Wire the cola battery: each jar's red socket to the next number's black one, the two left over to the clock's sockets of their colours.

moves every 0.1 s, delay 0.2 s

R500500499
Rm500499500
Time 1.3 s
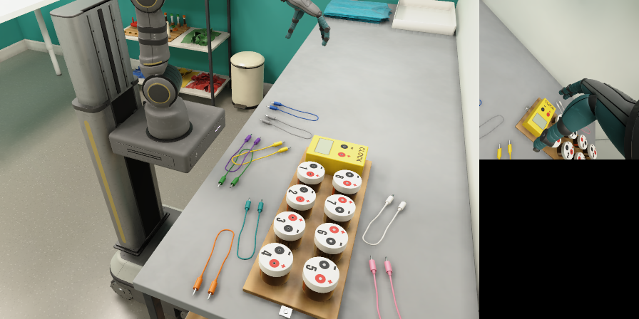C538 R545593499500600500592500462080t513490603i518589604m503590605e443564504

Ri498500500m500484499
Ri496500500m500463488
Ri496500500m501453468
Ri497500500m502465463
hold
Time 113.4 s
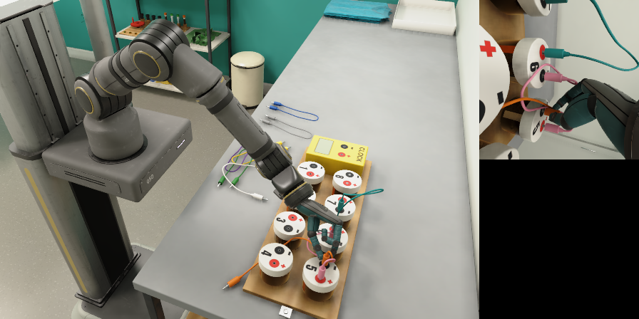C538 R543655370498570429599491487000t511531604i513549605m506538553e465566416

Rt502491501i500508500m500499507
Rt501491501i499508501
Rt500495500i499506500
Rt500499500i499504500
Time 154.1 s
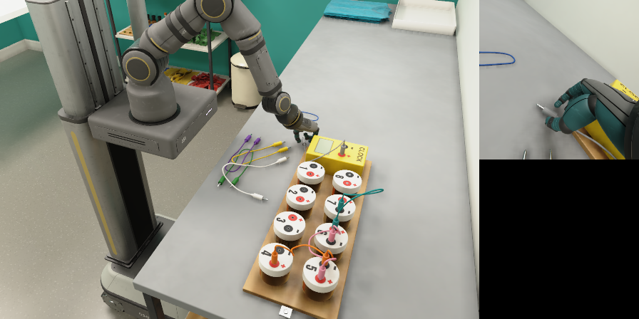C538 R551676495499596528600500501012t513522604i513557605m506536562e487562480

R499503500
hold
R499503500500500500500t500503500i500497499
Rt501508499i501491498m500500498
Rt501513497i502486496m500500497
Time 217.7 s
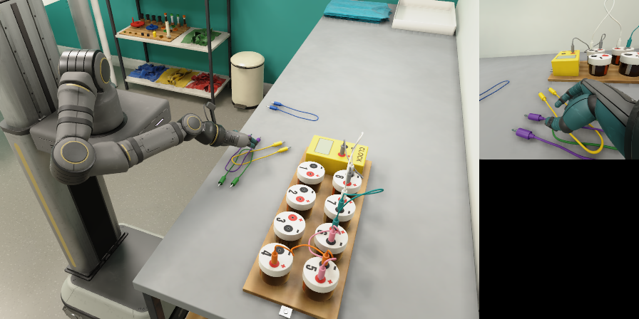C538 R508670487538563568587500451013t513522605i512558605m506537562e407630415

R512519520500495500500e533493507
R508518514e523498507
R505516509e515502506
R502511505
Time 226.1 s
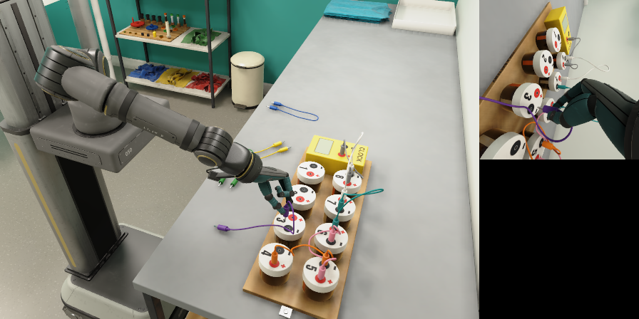C538 R525647394538579452578500562001t515531604i514551606m506538553e419578417

Rm500500501
hold
R500500500i501491497
hold
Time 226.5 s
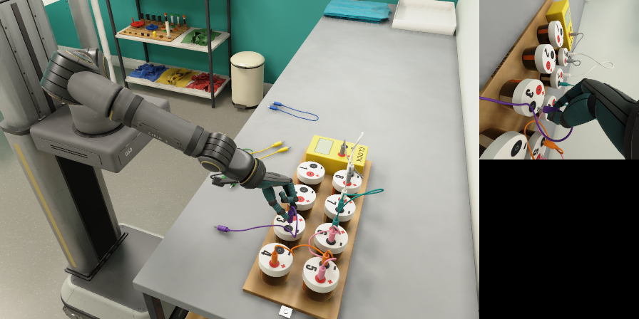C538 R527649393539578450579500561001t514530605i513551606m506538553e420580417

hold
R499502499502500500500
R499505499505500500500
R499507499
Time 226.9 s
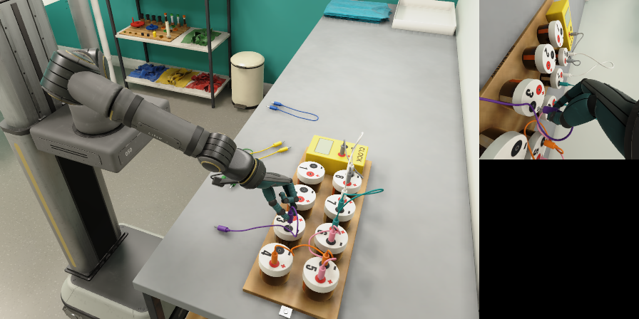C538 R527649393539578450579500561001t514530605i513551606m506538553e420580417

R499508499
R500506500
hold
hold
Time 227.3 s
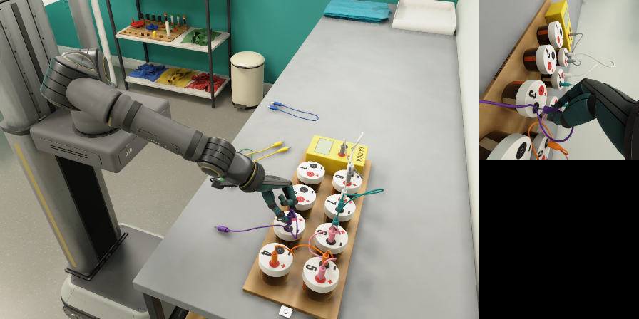C538 R527651393539580454579497561001t514530605i513551606m506538553e419583416

hold
R500500500
hold
Rt501510497i502490497
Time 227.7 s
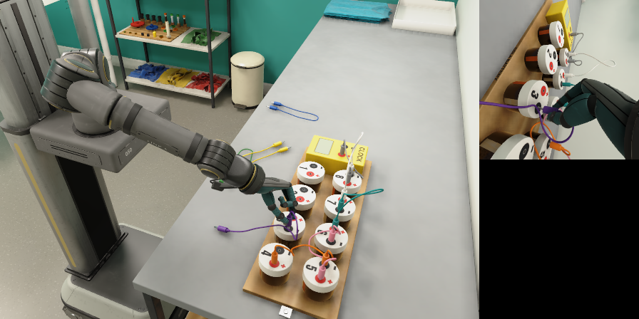C538 R527652393539580454579497561001t514530605i513551606m506538553e420583416

Rt501513495i502488496
R500501500i502487496
R499505500m500500499
R499508500
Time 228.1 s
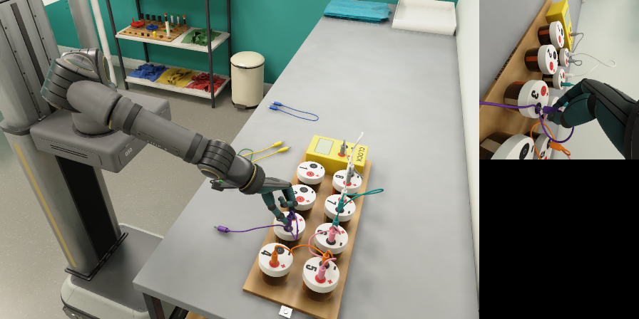C538 R527652393539580454579497561001t514531604i513551606m506538553e420583416

R499510500i502486495
R499509500t501513495i502484494
R500507500t502515494i503482493
Rt503518493i504480492
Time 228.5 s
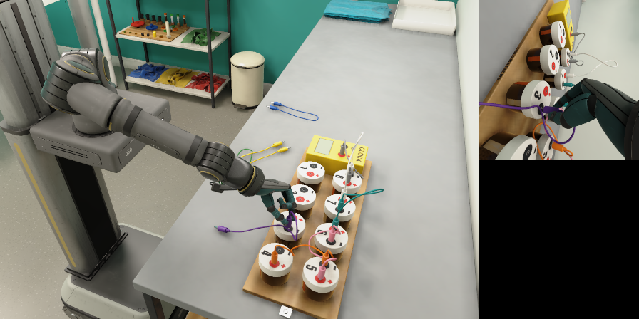C538 R526654393539580454579497561001t513531604i513551606m506538553e419584415

Rt503521492i504478491
Rt503523490i504476489
Rt503525488i505474487
Rt504524488i505473487
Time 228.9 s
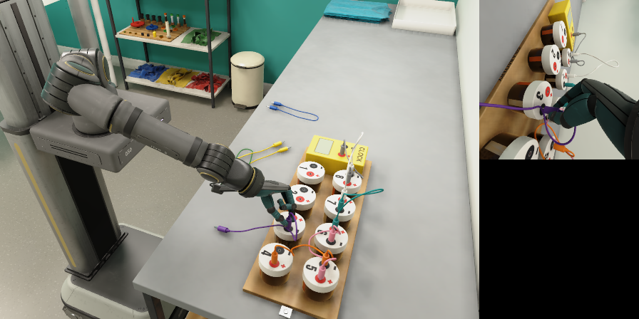C538 R526654393539580454579497561000t513532604i513551606m506538553e420585415

hold
Rt503519492i503479491
Rt501507498i502493498
Rt500499500i499500500
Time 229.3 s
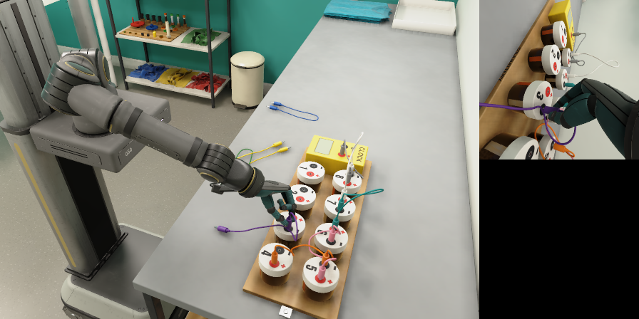C538 R526655393539580454579497561000t513532604i513551606m506538553e420585415

Rt500499500i497501500
Rt501498500i499501500
Rt501498500i500502500
Rt501494500i500505499m500500501
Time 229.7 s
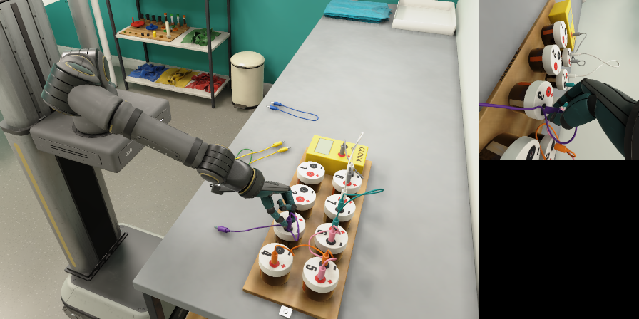C538 R526655393539580454579497561003t512530604i513553606m506538553e420585415

Rt500493500i499506499m500499505
Ri499503499m500498506
Rm499499506
Ri500499500m499500505
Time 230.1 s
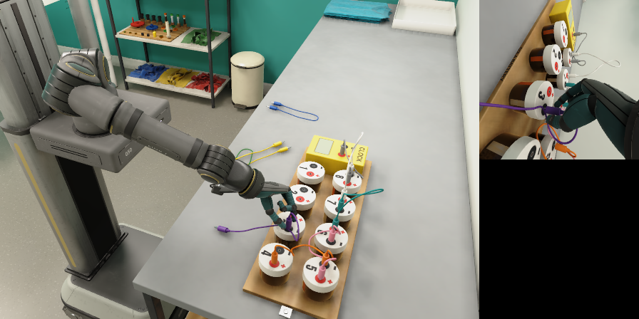C538 R526655393539580454579497561011t513524604i513558606m506537555e420585415

R499498501m500500502
R498495503m500500502
R495489506501500501500
R491484509501499501500
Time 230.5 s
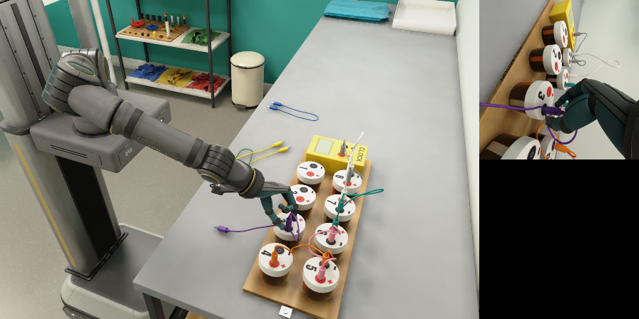C538 R526655393539580454579497561012t512522604i513558605m505536561e420585415

R486480512503498503500m500501501
R480481513506496505500
R475486512511494510500
R471493510514491514500
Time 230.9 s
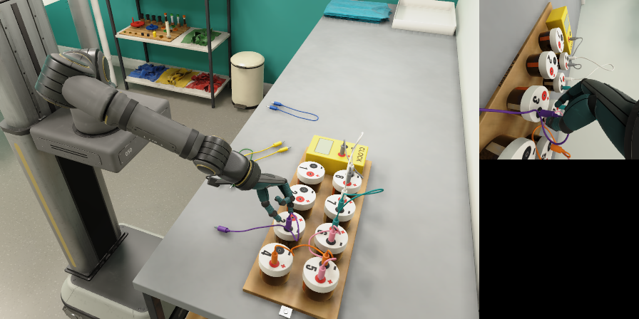C538 R524651396538581456579497562012t512522604i513558605m505536562e418581416

R468501507518489518500
R467508505520487521500
R466513503521486523500
R467516503521486525500
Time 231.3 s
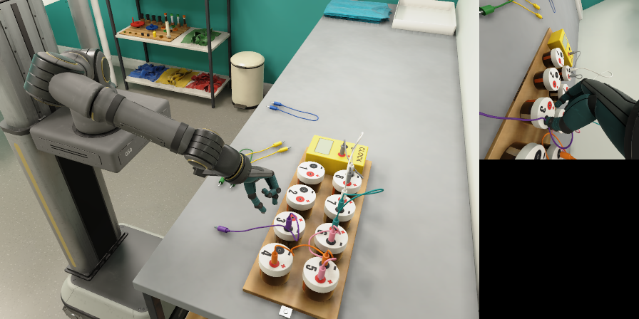C538 R515649400529591471573498568012t512522604i513558605m505537562e413580415

R468517503520486526500
R470517503518486526500
R472519503516487524500
R474521503513488522500
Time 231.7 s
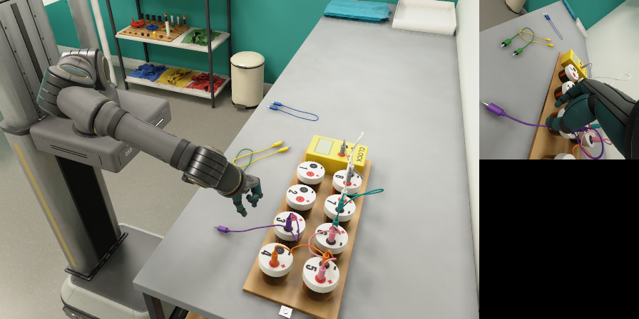C538 R504654401508600495563499578012t512522604i513558605m505537562e417586414

R478523503510491517500
R482521503507494513500
R488515502
R493509501502498504500
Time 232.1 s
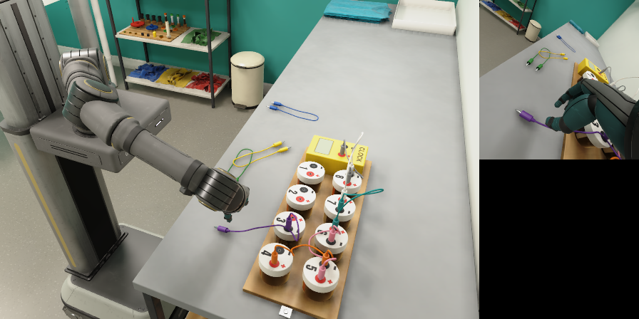C538 R496660403486599509553500585012t512522604i513558605m505537562e426594415

hold
hold
hold
hold
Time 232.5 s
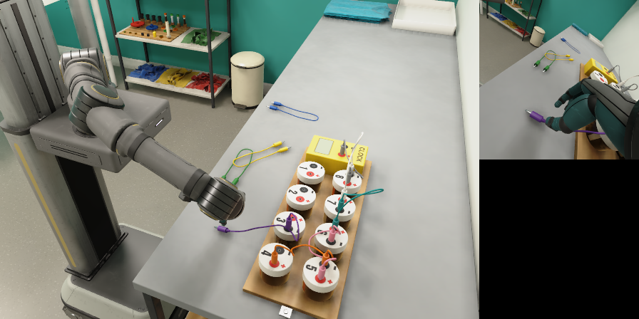C538 R493663403481598512551500586012t512522604i513558605m505537562e429597416

R498507502
R496515503501500501500
R493525505501500502500
R493530505
R494529504
R496525502
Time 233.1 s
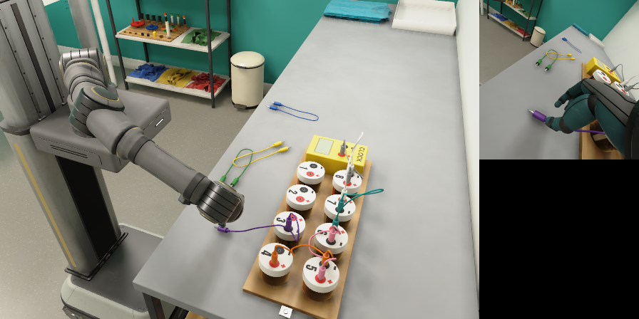C538 R492667404481597512551500586012t512522604i513558605m505537562e428599415

R499516501
hold
R500503500
hold
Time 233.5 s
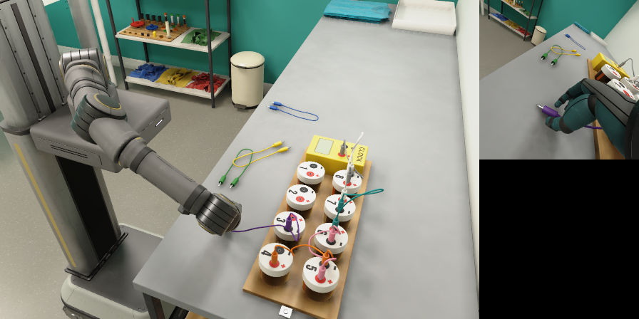C538 R491675405479597513551500586012t512522604i513558605m505537562e429603415

hold
Rt500502500i500497500
Rt500504500i500494500
hold
Rt500504500i500494500
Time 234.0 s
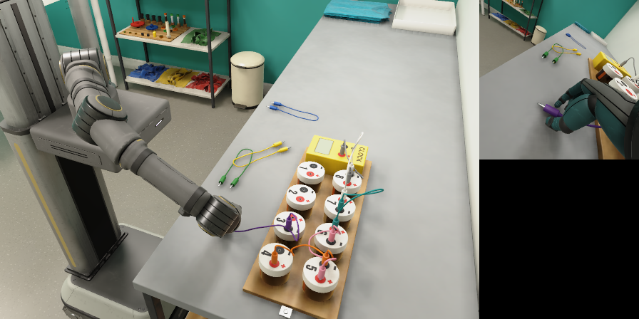C538 R491676405479597512551500586012t512522604i513557606m505537562e429603415

Rt500503500i501494500
Rt500503500i501494500
Rt501500500i500497499
Rt501506498i501493497m500500499
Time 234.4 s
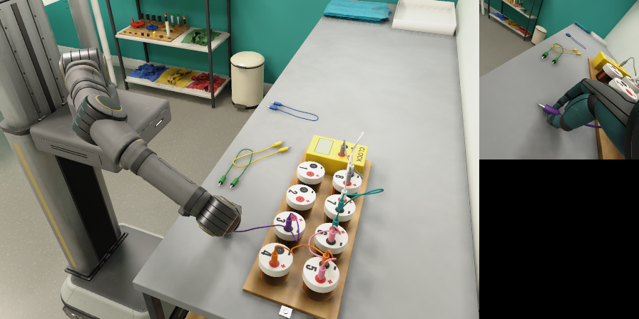C538 R491676405479597512551500586004t513527604i513550606m505537562e429603415

Rt501512496i502488495m500500497
Rt501516495i502486495
Rt501515495m500500497
Rm500500497
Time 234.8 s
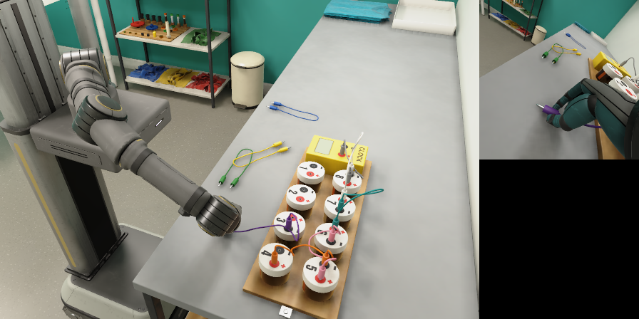C538 R491676405479597512551500586003t513527604i513548605m505537561e429603415

Ri503486494
Rm500500497
R500499500
R500497500
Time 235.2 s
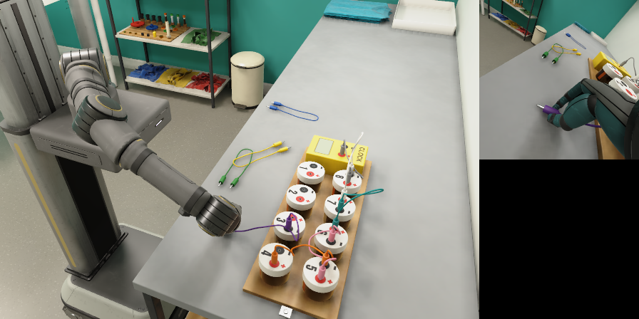C538 R491676405479597512551500586002t512528604i513548606m505537558e429603415

R500493500t503514495m500500498
R502485501499501498500
R503479501498502497500
R502481501m500501498
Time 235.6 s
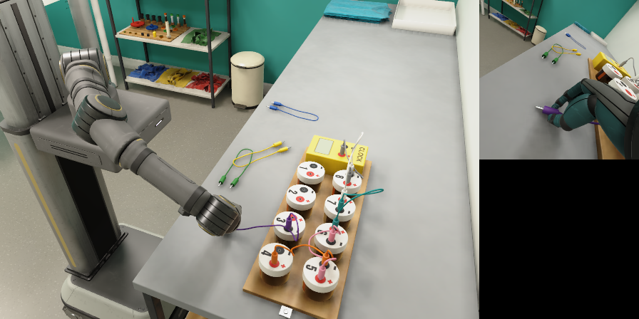C538 R491675405479597512551500586001t512528604i515548605m505537555e429603415

R501488501499501498500
hold
R501498500500500499500
hold
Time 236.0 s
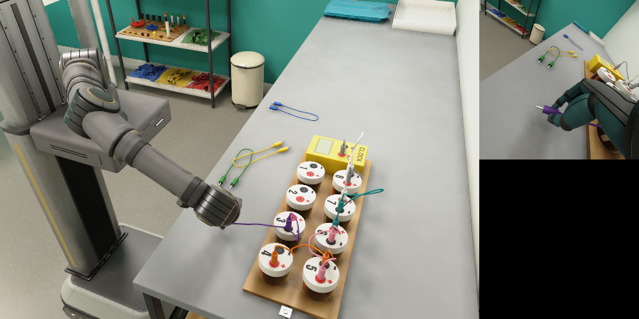C538 R491670405482598511553500585002t512528604i515548605m505538553e426598415

hold
R506484502496502494500t504514495
R513469505493504488500
R521452508488506481500e467458497
R527445511484508476500e463454500
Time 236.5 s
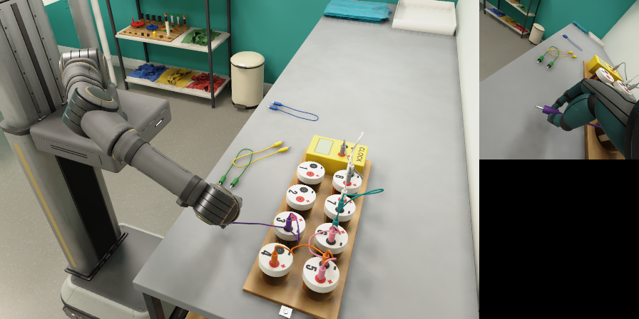C538 R492669405484598510553500585002t513528604i515548605m505538552e425597414

R532441512481509473500
R535442514480509471500
R537447514479509471500
R539455515478510471500
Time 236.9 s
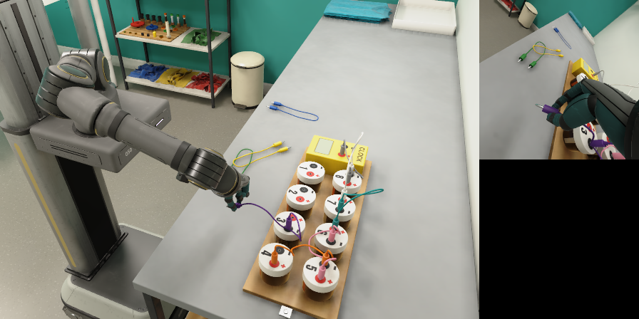C538 R500654407505600496559500581002t514528604i515548605m505538552e415584414

R541466515476510472500
R543476516475510472500
R545486516475510473500
R546493517475509473500
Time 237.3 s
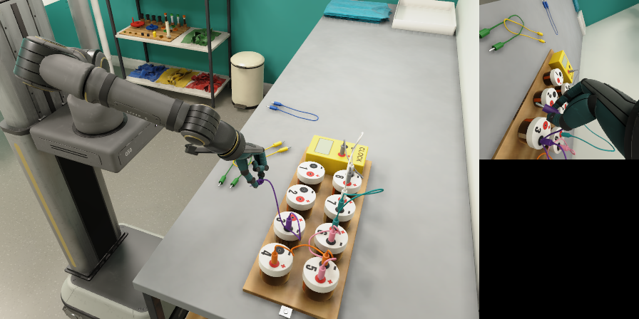C538 R513639410532590471567501574002t514528604i515548605m505538552e409572419

R544498516476509475500
R539502513478508478500
R530509508481507482500
R522517504485505487500
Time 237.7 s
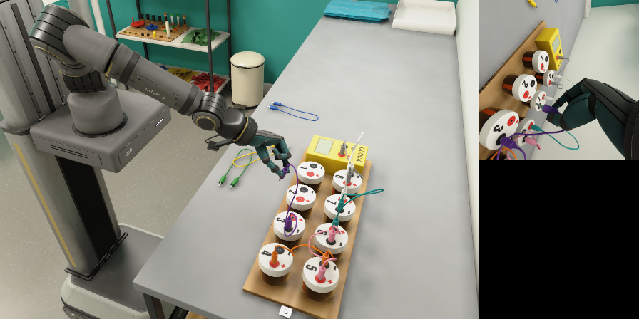C538 R527636414549568445574501567002t514528604i515548605m505538552e419561428

R513527502490504492500
R507533501494502495500
R503533501496501497500e518522493
R501529500e513520491
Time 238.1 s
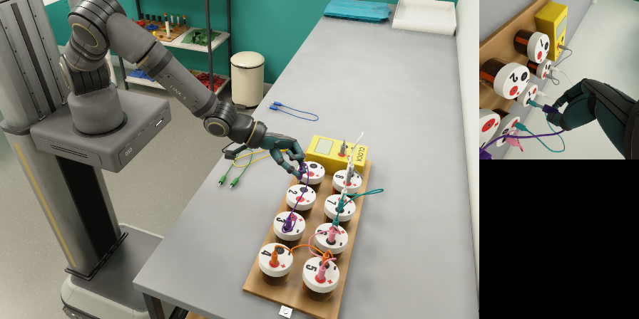C538 R535640416554549432578499562002t514528604i515548605m505538552e433560438

R501519500e508514494
Re504508497
hold
hold
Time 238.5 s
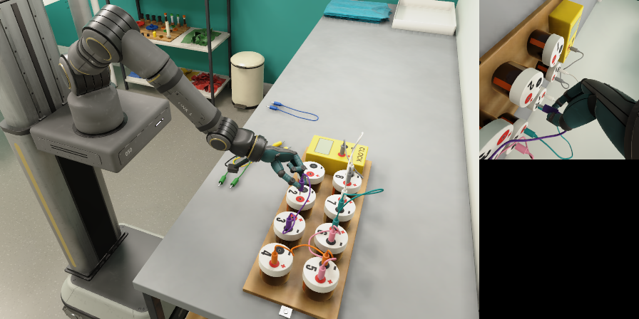C538 R536649416555546430579500562002t514528604i515548605m505538552e438566436

hold
R500503499503500499500t503514495
R501506499507500499500
R501509499
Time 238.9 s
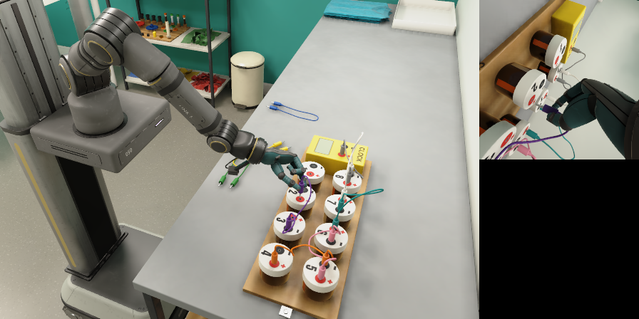C538 R536650416555545430579500562002t514528604i515548605m505538552e438567435

R501509499505500499500
hold
R500504500
hold
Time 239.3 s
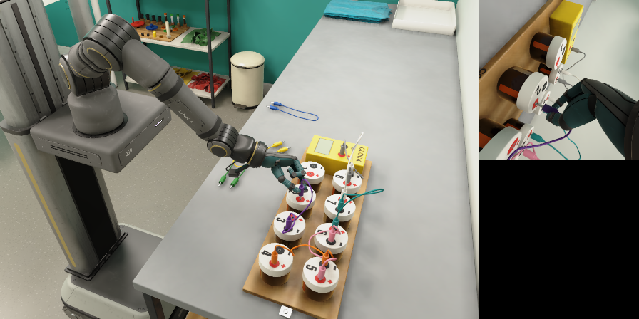C538 R536652416555549433579495561002t515528604i515548605m505538552e438569433

hold
hold
hold
Rt503516494i501483493
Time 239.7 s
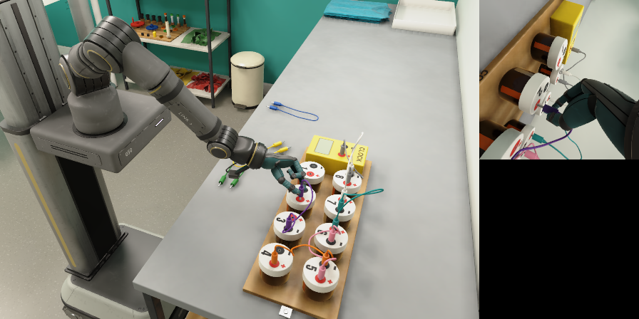C538 R536653416556549433579494561002t515528604i515548605m505538552e438570433

R500501499t504522491i503477489
R500504499t504523490i503477488
R500507499t504524489
R500508500
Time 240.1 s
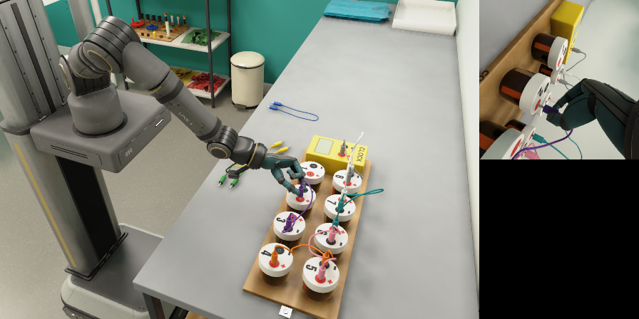C538 R536653416556549433579495561002t514528604i513547605m505538552e438570433

R500508500
R500507500
hold
hold
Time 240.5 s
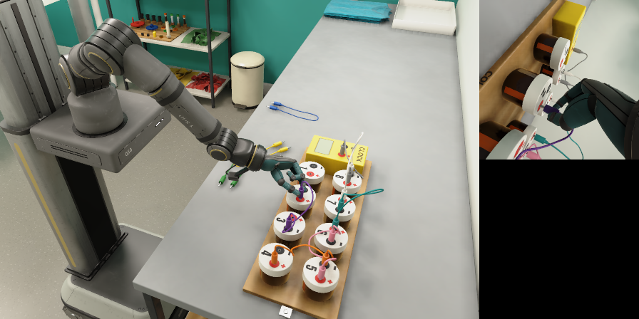C538 R536655416556549433579494561001t514529604i514548605m505538552e439571432

hold
Rt503512496i502487495
Rt501500500i500499500
Rt500499500i500501500
Rt500499500i500501500
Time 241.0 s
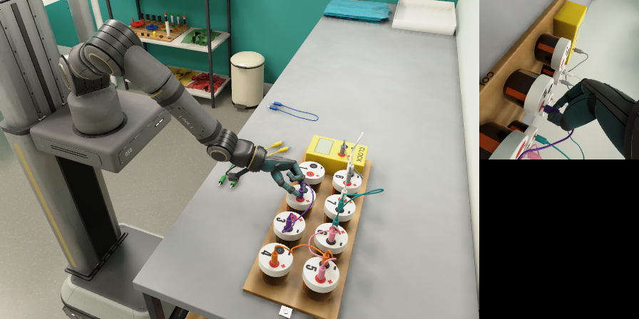C538 R536655416556549433579494561002t513529604i513549605m505538552e439572432

Rt501498500i500501500
Rt501498500i500502500
Rt501494500i500507499m500499504
Rt500495500m500500504
Ri499504500m500498505
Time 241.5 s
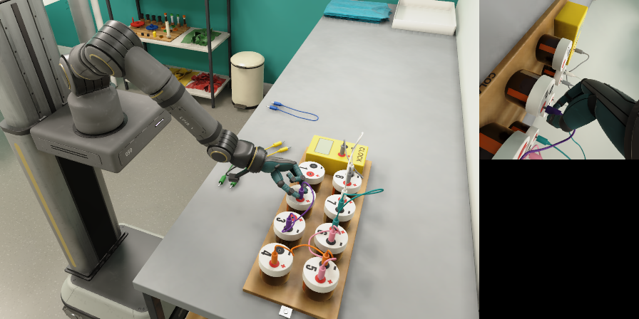C538 R536656416556549433579495561006t513526604i513551606m505538552e439572432

Rm500499506
R499499501m500498504
R497498503t499500501
R493495507501501501500m500500502
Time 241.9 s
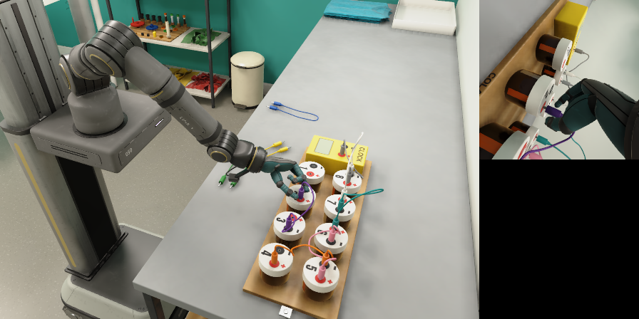C538 R536656416556549433579495561012t513521604i513557605m506536558e439572432

R488490513501502501500
R481486522504504503500
R473484532507508505500m500501501
R467485540512512508500e489461532
